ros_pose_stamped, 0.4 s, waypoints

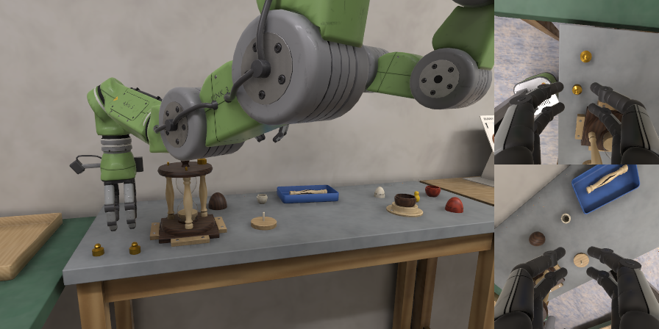R 592 -174 227, 0 1 -100, -82 -58 0, 32, tips 19 -24 146, 18 24 146, -18 24 146, -18 -23 146. L 567 261 82, -1 0 -100, 94 -34 -1, 40, tips 19 28 146, 18 -28 146, -18 -27 146, -18 27 146. Base. Camera -131 440 334, 79 -58 -20, -60 -80 -1
right_pose: {position: {x: 0.5925, y: -0.1743, z: 0.2272}, orientation: {x: -0.888, y: 0.459, z: 0.002, w: 0.003}}
right_gripper: {position: 0.0322}
right_thumb: {thumb_x: 0.0185, thumb_y: -0.0239, thumb_z: 0.1463}
right_index: {index_x: 0.0184, index_y: 0.0243, index_z: 0.1460}
right_middle: {middle_x: -0.0184, middle_y: 0.0235, middle_z: 0.1464}
right_ring: {ring_x: -0.0184, ring_y: -0.0234, ring_z: 0.1463}
left_pose: {position: {x: 0.5670, y: 0.2606, z: 0.0817}, orientation: {x: -0.819, y: -0.574, z: 0.004, w: 0.002}}
left_gripper: {position: 0.0395}
left_thumb: {thumb_x: 0.0189, thumb_y: 0.0278, thumb_z: 0.1462}
left_index: {index_x: 0.0184, index_y: -0.0277, index_z: 0.1462}
left_middle: {middle_x: -0.0184, middle_y: -0.0271, middle_z: 0.1463}
left_ring: {ring_x: -0.0184, ring_y: 0.0275, ring_z: 0.1462}
base: {forward: 0.0000, left: 0.0000, turn_left: 0.000}

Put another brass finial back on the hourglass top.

right_pose: {position: {x: 0.5923, y: -0.1742, z: 0.2273}, orientation: {x: -0.888, y: 0.460, z: 0.002, w: 0.003}}
right_gripper: {position: 0.0323}
right_thumb: {thumb_x: 0.0185, thumb_y: -0.0246, thumb_z: 0.1464}
right_index: {index_x: 0.0184, index_y: 0.0242, index_z: 0.1460}
right_middle: {middle_x: -0.0184, middle_y: 0.0230, middle_z: 0.1463}
right_ring: {ring_x: -0.0184, ring_y: -0.0235, ring_z: 0.1462}
left_pose: {position: {x: 0.5669, y: 0.2590, z: 0.0567}, orientation: {x: -0.805, y: -0.593, z: 0.000, w: 0.001}}
left_thumb: {thumb_x: 0.0189, thumb_y: 0.0264, thumb_z: 0.1461}
left_index: {index_x: 0.0184, index_y: -0.0262, index_z: 0.1461}
left_middle: {middle_x: -0.0184, middle_y: -0.0257, middle_z: 0.1463}
left_ring: {ring_x: -0.0184, ring_y: 0.0261, ring_z: 0.1463}
